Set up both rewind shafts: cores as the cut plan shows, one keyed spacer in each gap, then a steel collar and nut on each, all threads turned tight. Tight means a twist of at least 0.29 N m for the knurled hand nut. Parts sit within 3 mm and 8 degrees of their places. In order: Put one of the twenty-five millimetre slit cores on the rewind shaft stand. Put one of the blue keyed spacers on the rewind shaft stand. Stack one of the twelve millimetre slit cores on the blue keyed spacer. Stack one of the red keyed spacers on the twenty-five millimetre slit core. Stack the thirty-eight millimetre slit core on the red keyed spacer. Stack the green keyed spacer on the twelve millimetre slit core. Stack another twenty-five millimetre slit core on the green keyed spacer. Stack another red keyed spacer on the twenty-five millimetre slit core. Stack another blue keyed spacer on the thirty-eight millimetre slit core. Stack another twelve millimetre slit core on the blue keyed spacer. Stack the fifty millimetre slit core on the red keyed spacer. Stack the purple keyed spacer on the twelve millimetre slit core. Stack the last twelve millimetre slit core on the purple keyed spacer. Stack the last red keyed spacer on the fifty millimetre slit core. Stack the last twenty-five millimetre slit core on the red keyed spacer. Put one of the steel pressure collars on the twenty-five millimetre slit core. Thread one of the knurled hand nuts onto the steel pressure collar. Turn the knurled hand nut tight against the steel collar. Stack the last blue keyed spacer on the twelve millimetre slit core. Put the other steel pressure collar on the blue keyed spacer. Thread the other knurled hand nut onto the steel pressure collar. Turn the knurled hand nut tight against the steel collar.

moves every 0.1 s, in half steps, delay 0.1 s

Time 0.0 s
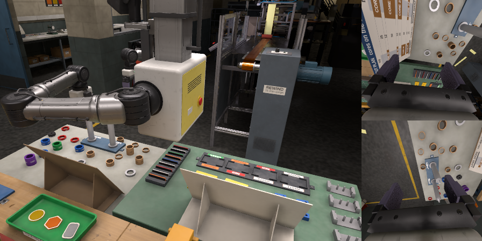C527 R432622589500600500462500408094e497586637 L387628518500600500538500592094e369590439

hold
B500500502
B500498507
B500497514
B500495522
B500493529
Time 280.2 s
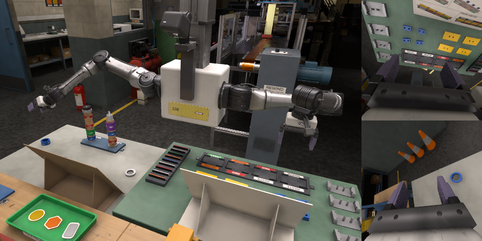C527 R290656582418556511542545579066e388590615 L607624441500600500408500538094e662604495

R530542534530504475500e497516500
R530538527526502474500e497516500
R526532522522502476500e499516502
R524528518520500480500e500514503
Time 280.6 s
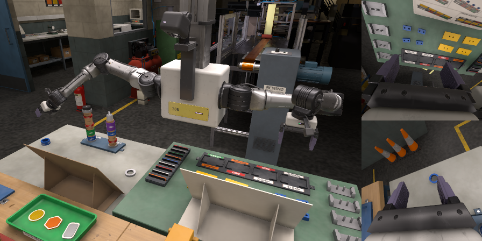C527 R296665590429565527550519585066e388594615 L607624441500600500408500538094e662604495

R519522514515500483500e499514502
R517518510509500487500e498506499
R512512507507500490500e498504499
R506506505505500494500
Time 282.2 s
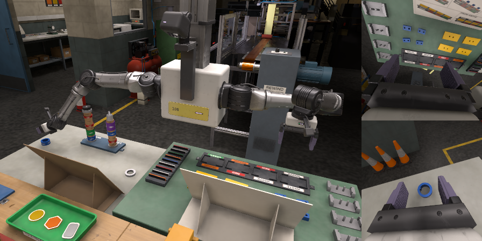C527 R286696595424546545551500586069e374613590 L607624441500600500408500538094e662604495

R485554507
R494530505
hold
hold
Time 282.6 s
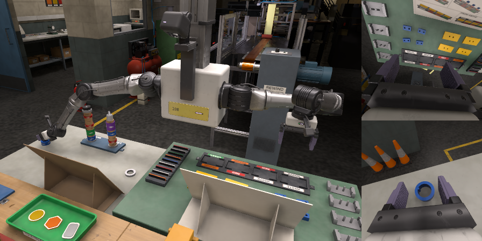C527 R283707597423544545551500586069e372625579 L607624441500600500408500538094e662604495

hold
hold
hold
R499502502
hold
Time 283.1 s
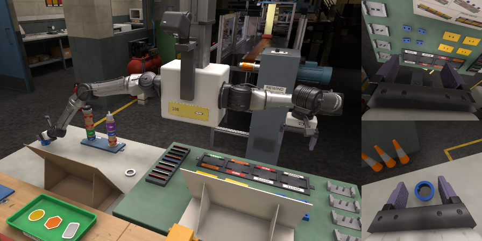C527 R283707597423544545551500586069e372625579 L607624441500600500408500538094e662604495

hold
R502500501
hold
hold
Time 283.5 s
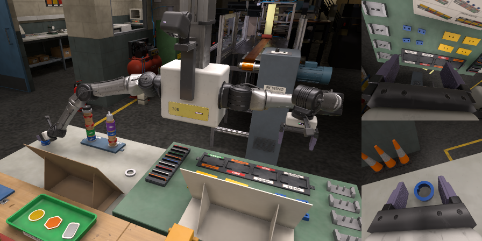C527 R283707597423544545551500586069e372625578 L607624441500600500408500538094e662604495

R496514502502500501497
R492530504
R492540504
R491538506
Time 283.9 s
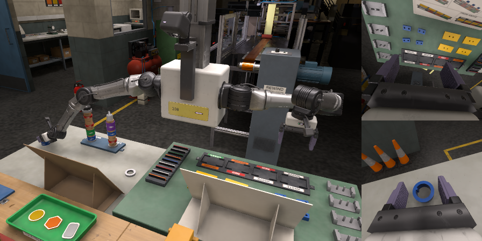C527 R282711598422543546551500586069e373629576 L606624441500600500408500538094e662604495

R491530506
R495522504
hold
R499504502
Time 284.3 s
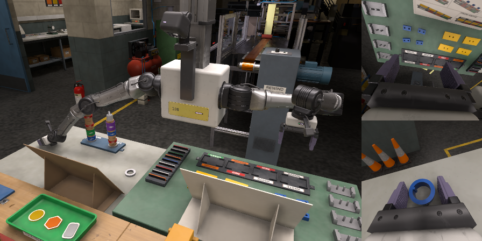C527 R280717599422544546551500586066e375640571 L607624441500600500408500538094e662604495

hold
R500500500500500500474
hold
hold
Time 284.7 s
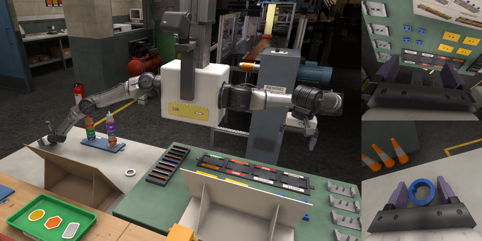C527 R280717599422544546551500586066e376641571 L607624441500600500408500538094e662604495

hold
hold
hold
hold
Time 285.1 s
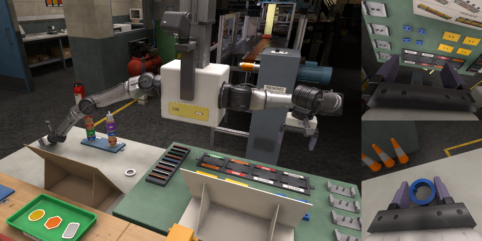C527 R280717599422543546551500586053e376641571 L607624441500600500408500538094e662604495

hold
R500496500
R500472500
R503446500500502500500
R524440495500508500500
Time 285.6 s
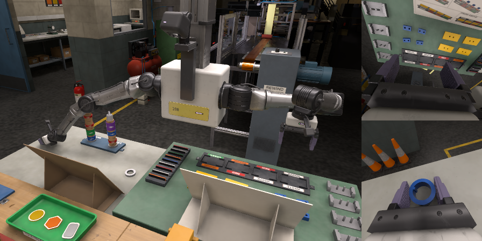C527 R281714598422543546551500586053e375638572 L607623441500600500408500538094e662604495

R553454484500512500500
R584478470500512500500
R598496465500512500500
R592522466500512500500
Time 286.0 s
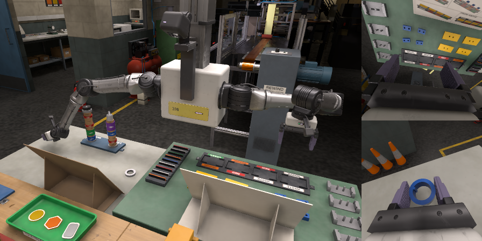C527 R293706595426544551557500582053e372620583 L607624441500600500408500538094e662604495

R574542473500510500500
R547550483500506500500
R523546492
R507530500500502500500
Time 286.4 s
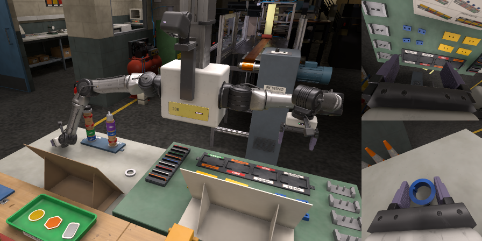C527 R306714590429544555562500579053e372620583 L607624441500600500408500538094e662604495

R502516501500502500519
R500506500
hold
hold
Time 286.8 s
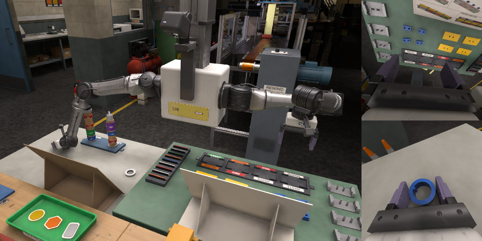C527 R306717590429543556562500578063e372624580 L607624441500600500408500538094e662604495

R500500500
hold
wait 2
R520486483
R541470468498498496500
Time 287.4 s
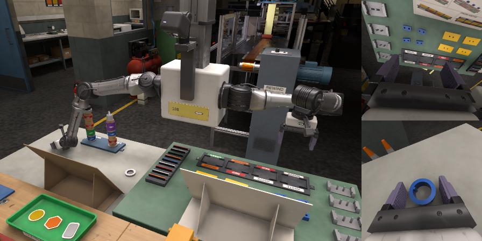C527 R307717590430543556562500578072e372624580 L607624441500600500408500538094e662604495

R538460468487494483500
R520456483478488469500
R500452500470484456500
R487450511467482451496
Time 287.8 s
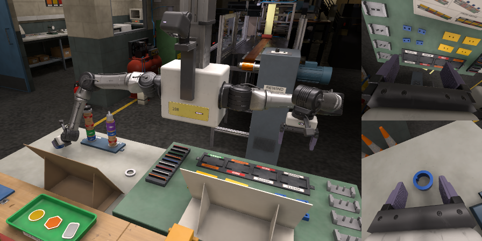C527 R313709584434559547558499581072e374614590 L607624441500600500408500538094e662604495

R482454514470482453500
R482466511473484458500
R482494511479488465500
R482522511483490473500
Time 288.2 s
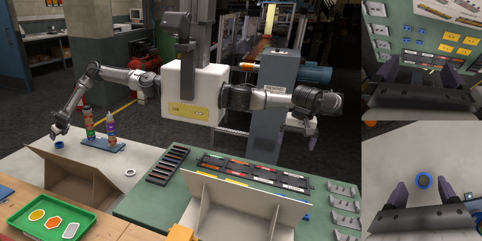C527 R310701587454585526548499588068e379602603 L607624441500600500408500538094e662604495

R485542507489492482500
R491546506
R496532502
R499514502
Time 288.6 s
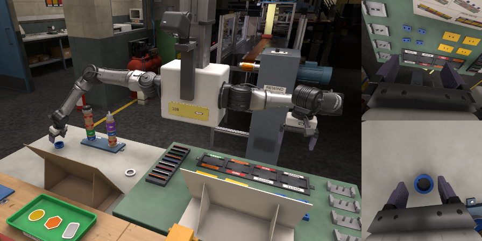C527 R307709589462591519544500590068e377606598 L607624441500600500408500538094e662604495

hold
hold
R499514502500496500497
R498526503500492500497
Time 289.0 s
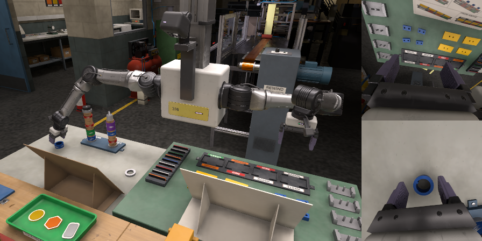C527 R307710589462591519544500590068e376607597 L606624441500600500408500538094e662604495

R496534502500488500500
R496532502500488500500
R496528502500492500500
R498520503500496500477
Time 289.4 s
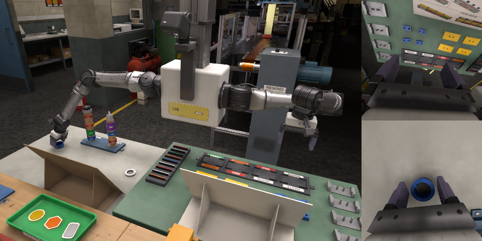C527 R306716589461591516537500593065e375611593 L607624441500600500408500538094e662604495

R499512502
R499504502
hold
R500496500
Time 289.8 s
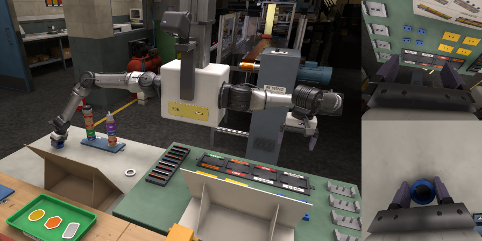C527 R306718590461591515536500593052e374612592 L606624441500600500408500538094e662604495

R500470500
R500438500500502500500
R500406503500514500500e527446564
R505392504500526500500
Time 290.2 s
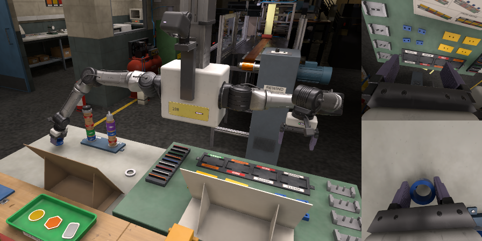C527 R306710590461591516538500593052e376608595 L607624441500600500408500538094e662604495

R512386504500542500500
R518388503500554500500
R522390501498562499500
R530396502498566499500
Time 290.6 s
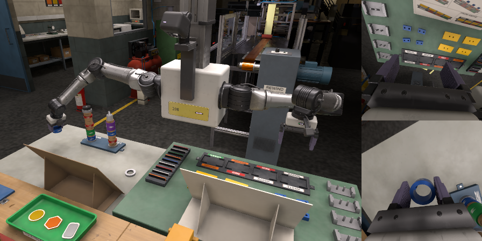C527 R309687590467590527564500577052e382599607 L607624441500600500408500538094e662604495

R546408501500568500500
R559422501500568500500e521478525
R573436499501568498500e524482528
R583444498500570497500
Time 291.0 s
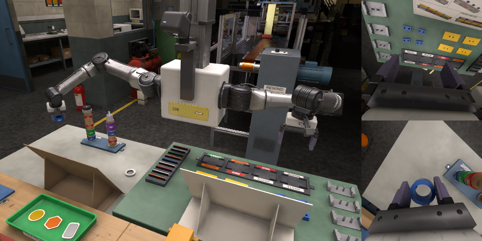C527 R318669591483591539592501539052e387593613 L607624441500600500408500538094e662604495

R591452497501570498500
R597458496500570500500
R602464495498570499500
R607466496500570497500
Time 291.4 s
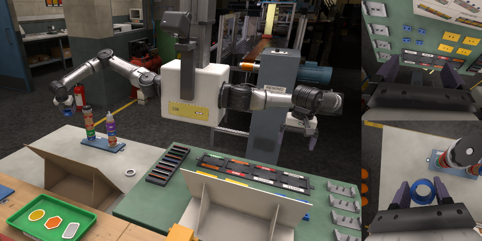C527 R337659590502591542600501492052e393588619 L607624441500600500408500538094e662604495

R611470494500568497500e543484536
R612472492500568497500e548488540
R616474490500568497500
R617474492500568497500
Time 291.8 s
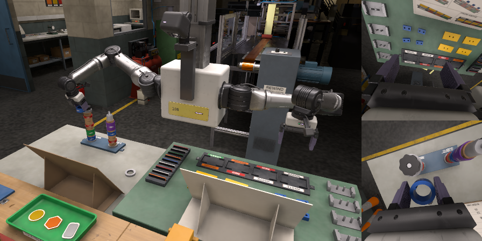C527 R359653589522591536585501447052e401584627 L607624441500600500408500538094e662604495

R619478493498566499500
R617484492498562499500
R616494490500554497500e570484536
R610502491500546497500e568490532
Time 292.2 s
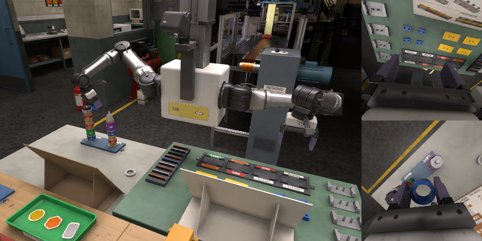C527 R383649588535591523554501416052e415579635 L607624441500600500408500538094e662604495

R589512493498536499500e554496524
R564518494498526499500e535498516
R534514495498514499500
hold
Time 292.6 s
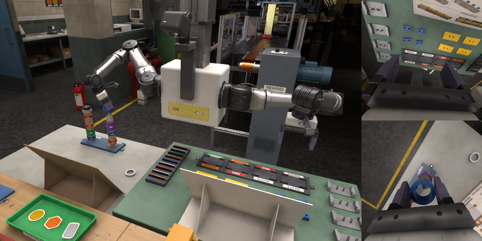C527 R399652587540591515534500406052e425578640 L607624441500600500408500538094e662604495

hold
hold
R497514500500502500500
R497526500
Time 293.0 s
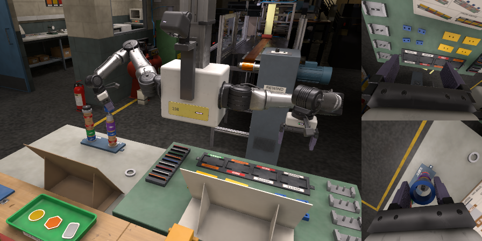C527 R400652587540591514533500406052e426578640 L607624441500600500408500538094e662604495

R498532499501502498500
R498530499
R500526500
R500520500
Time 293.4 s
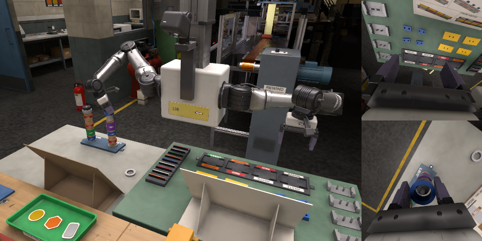C527 R399659587541590514532500405052e423579639 L607624441500600500408500538094e662604495

R500516500
R500516500e496512502
R500528500
R500538500
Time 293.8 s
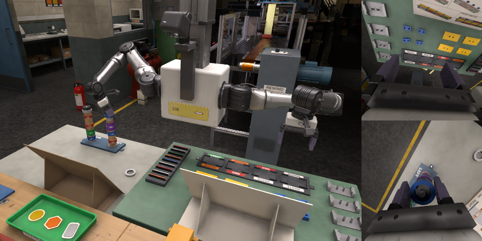C527 R399662587540590514532500405052e422581639 L606624441500600500408500538094e662604495

R500532500
R501520498499500502520
hold
hold
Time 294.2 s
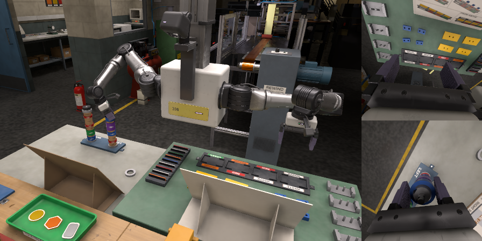C527 R399668587540591513532500405052e419583639 L606624441500600500408500538094e662604495

hold
hold
hold
hold
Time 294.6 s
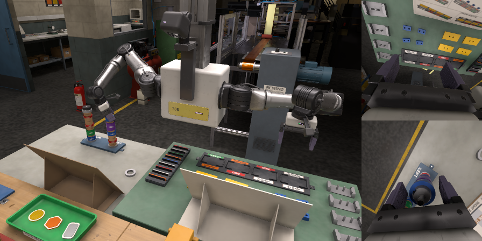C527 R399668586540591513532500405072e419583639 L606624441500600500408500538094e662604495

hold
R500470500
R500436500e530482510
R504408495501502498500e536472509
R510406483502508497500e526470502
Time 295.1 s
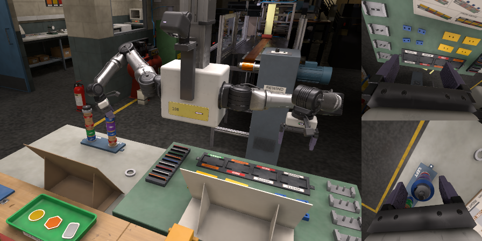C527 R399662586540591513532500405072e422581639 L607624441500600500408500538094e662604495

R528442451503520490500e491480489
R543490420503530485500e454504479
R551530406503532482500
R550548408502530484500
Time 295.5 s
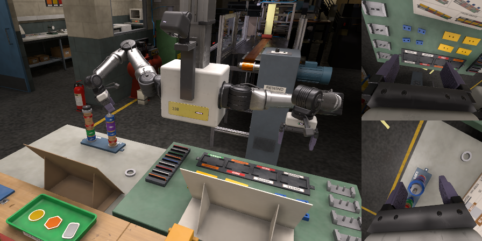C527 R404650578546588510520500402072e421578638 L606624441500600500408500538094e662604495

R548560411499530484500
R545566414499528484500
R544572416499526487500e418550450
R543572417499526487500
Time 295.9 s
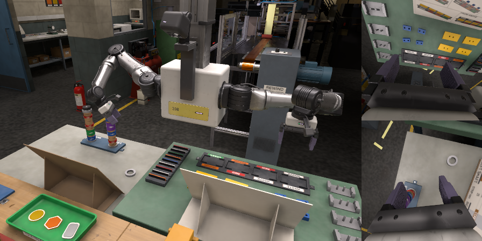C527 R414662560557583500500500400072e404584629 L607624441500600500408500538094e662604495

R542572419498526489500
R541574421497524488500
R539576422495524489500
R538578424497522490500
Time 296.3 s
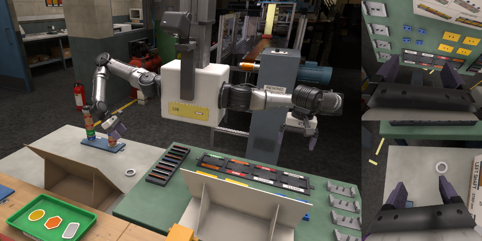C527 R423677543563577489483500402072e388595616 L607624441500600500408500538094e662604495

R537580425497520490500
R537584428496518492500
R535588439496516495500
R531588451498512496500
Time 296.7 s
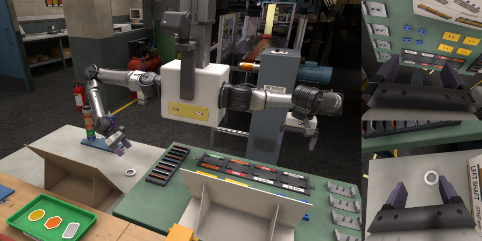C527 R431693528566572479469500405072e376608596 L606624441500600500408500538094e662604495

R524576468500508497500
R517560483
R508534493
R501514498
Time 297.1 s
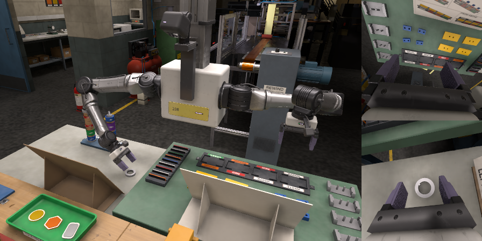C527 R436708521566571474463501407072e372619581 L607624441500600500408500538094e662604495

hold
hold
R503512500500502500497
R505524496500504500500
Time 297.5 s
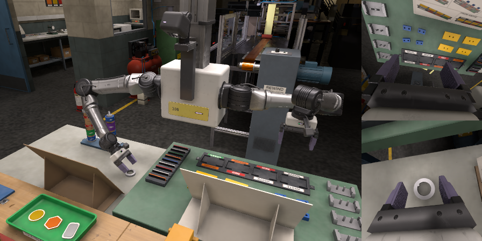C527 R437710520566571474463500407072e371621580 L606624441500600500408500538094e662604495

R508530496500504500500e498518476
R507530498500504500500e498516476
R504526498
R503522500
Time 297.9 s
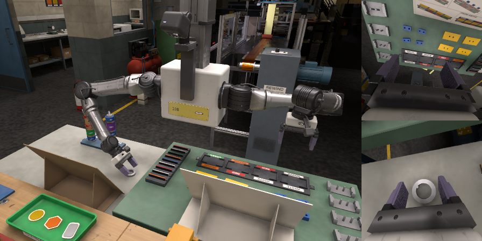C527 R438716520565571472461500408069e371624576 L607624441500600500408500538094e662604495

R503512500
hold
hold
R500500500500502500473
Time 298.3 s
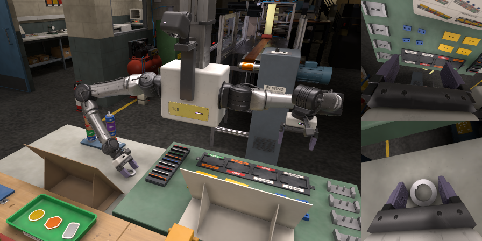C527 R438718520565571472460500408069e371626574 L607624441500600500408500538094e662604495

hold
R500500500500500500500
hold
hold
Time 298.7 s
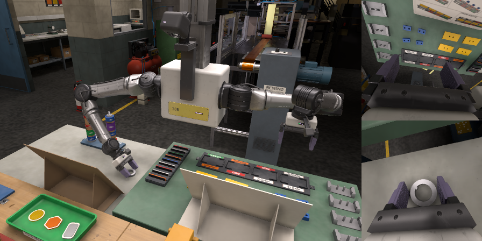C527 R438718519565571472460500408060e371626574 L607624441500600500408500538094e662604495

hold
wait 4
R500486500
R500464500
R496436505500498500500
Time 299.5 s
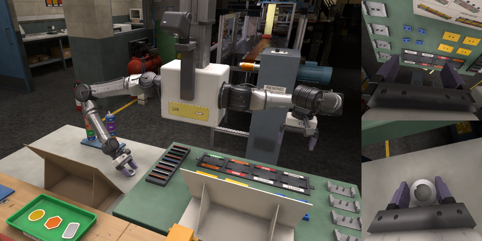C527 R438718519565571472460500408057e371625574 L607624441500600500408500538094e662604495

R492414514500496500500
R484402528500490500500
R478404544500486500500
R471408553498482499500
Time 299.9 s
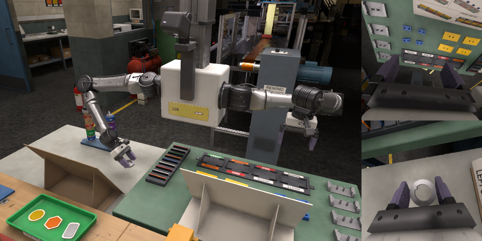C527 R437702522565571474463500407057e372615586 L607624441500600500408500538094e662604495

R469412559498480499500
R467414562500478497500e552450595
R466416564501476498500
R465418566501476498500
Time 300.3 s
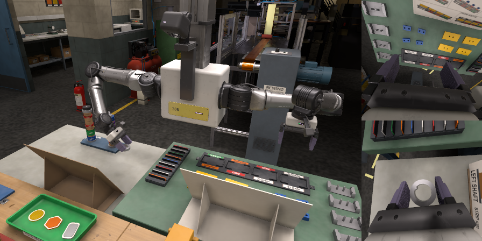C527 R430684534568571483475500403057e381603606 L607624441500600500408500538094e662604495

R462422569500476500500
R460424572500476500500
R456428577501476498500e566468565
R454434580501476498500
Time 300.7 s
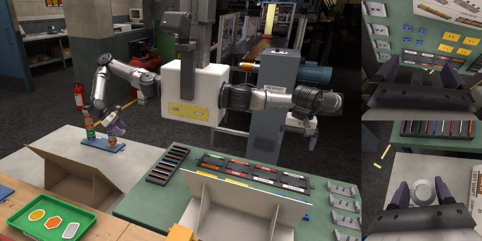C527 R422667548570571494492500400057e394594622 L607624441500600500408500538094e662604495

R453440582500476497500
R452446583501476498500
R448450588501478498500e550472529
R447460590500478500500e547480527
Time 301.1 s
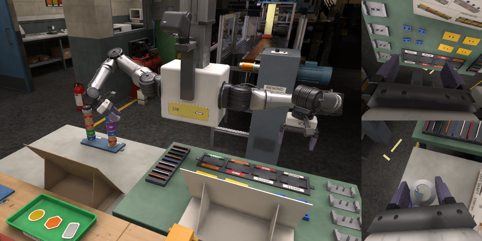C527 R413655564570571506508500400057e406588632 L607624441500600500408500538094e662604495

R447474590500480500500e539486521
R453494577501484498500e521480508
R465512558501490498500e505476496
R477518535500494500500e495474489
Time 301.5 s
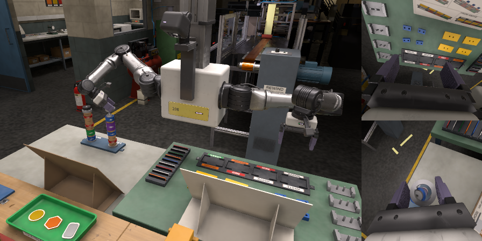C527 R403649582569571515521500402057e414584636 L607624441500600500408500538094e662604495

hold
hold
hold
R500500500
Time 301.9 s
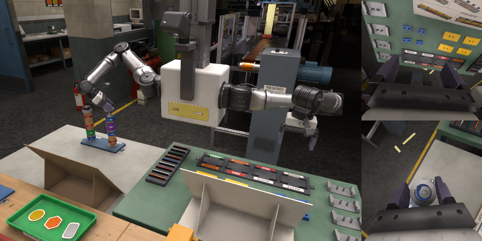C527 R400651586569571517523500403057e414581635 L607624441500600500408500538094e662604495

R499508502500498500500
R497520500500496500500
R497530500500496500500
R497532500
R500528500
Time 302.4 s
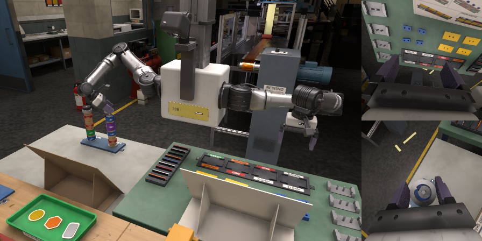C527 R400655587568571518525500403057e412582634 L607624441500600500408500538094e662604495

R500520500
R500516500
R500514500
R500512500500500500519
